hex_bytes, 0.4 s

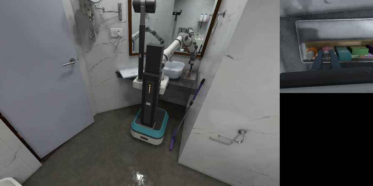R 750 623 1572, 9 99 -4, -40 0 -92, 18. Base. Camera 1434, 2 56 83, 100 -3 0

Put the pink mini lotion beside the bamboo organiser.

800800800800800800B2B800800800
